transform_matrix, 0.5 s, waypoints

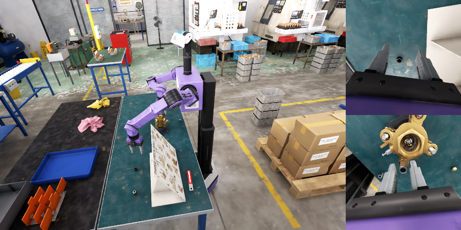R 265 47 159, 0 0 -100, 96 -26 0, 29. L 460 420 101, -1 0 -100, -96 27 1, 57. Base. Camera 236 1339 982, -3 -83 -55, -100 8 -6
right matrix: 0.262 0.965 -0.004 0.265 0.965 -0.262 -0.001 0.047 -0.002 -0.004 -1.000 0.159; gripper: 0.029
left matrix: -0.265 -0.964 -0.006 0.460 -0.964 0.265 0.004 0.420 -0.002 0.007 -1.000 0.101; gripper: 0.057
base: 0.000 0.000 0.000

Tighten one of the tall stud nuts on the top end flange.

right matrix: -0.222 0.975 -0.001 0.264 0.975 0.222 0.001 0.047 0.001 -0.001 -1.000 0.158
left matrix: -0.265 -0.964 -0.006 0.461 -0.964 0.265 0.004 0.419 -0.002 0.007 -1.000 0.102
